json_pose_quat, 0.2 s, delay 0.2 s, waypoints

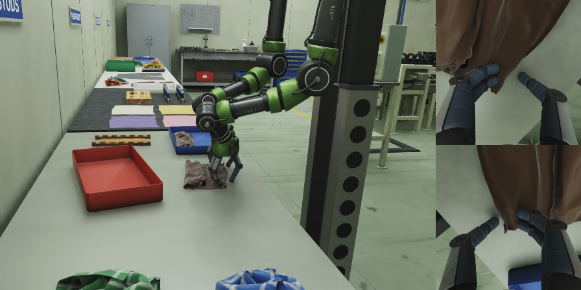R 311 -75 837, -1 0 -100, 96 -27 -1, 30, tips 0 -25 145, 12 23 146, -12 23 146. L 336 89 837, -2 -1 -100, -97 -25 2, 31, tips 0 25 145, 12 -23 146, -12 -23 146. Base. Camera 637 1257 1316, -22 -93 -29, -98 21 4
{"right": {"position": [0.311, -0.075, 0.837], "rotation": [0.004, -0.796, -0.605, 0.003], "gripper": 0.030, "thumb": [0.000, -0.025, 0.145], "index": [0.012, 0.023, 0.146], "middle": [-0.012, 0.023, 0.146]}, "left": {"position": [0.336, 0.089, 0.837], "rotation": [0.008, 0.791, -0.612, -0.004], "gripper": 0.031, "thumb": [0.000, 0.025, 0.145], "index": [0.012, -0.023, 0.146], "middle": [-0.012, -0.023, 0.146]}, "base": [0.000, 0.000, 0.000]}

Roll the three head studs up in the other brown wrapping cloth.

{"right": {"position": [0.317, -0.076, 0.834], "rotation": [0.007, -0.796, -0.605, 0.005], "gripper": 0.011, "thumb": [0.000, -0.014, 0.145], "index": [0.012, 0.013, 0.147], "middle": [-0.012, 0.014, 0.147]}, "left": {"position": [0.343, 0.091, 0.835], "rotation": [0.009, 0.791, -0.612, -0.006], "gripper": 0.014, "thumb": [0.000, 0.015, 0.146], "index": [0.012, -0.015, 0.147], "middle": [-0.012, -0.015, 0.147]}}
